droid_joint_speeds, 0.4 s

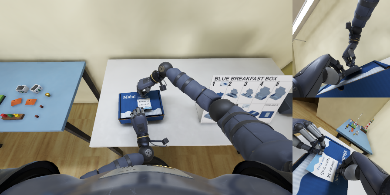R joints 46 13 -57 64 80 -67 -58, 519 17 90, -11 4 -99, -2 100 5, 0, tips 14 57 118, 21 45 123, 4 44 121, -12 49 121, -27 53 110. L joints -4 9 -61 84 -102 -76 115, 417 27 101, 87 11 -48, -45 -20 -87, 0, tips 16 -44 123, 21 -54 125, 4 -54 125, -12 -50 122, -28 -52 109. Torso joints 810. Base. Head 0 58. Camera 117 0 726, 52 0 -85, 0 -100 0

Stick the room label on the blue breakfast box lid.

[-0.09, 0.11, -0.01, 0.26, -0.05, 0.02, 0.13, 1.00, 0.000, 0.000, 0.000, 0.000, 0.000, 0.000, 0.000, 0.000, 0.000, 0.000, 0.000, 0.000, 0.000, 0.000, 0.000, 0.00, 0.00, 0.00, 0.00, 0.00, 0.00, 0.00, 1.00, 0.000, 0.000, 0.000, 0.000, 0.000, 0.000, 0.000, 0.000, 0.000, 0.000, 0.000, 0.000, 0.000, 0.000, 0.000, 0.000, 0.000, 0.000, 0.000, 0.00, 0.00]
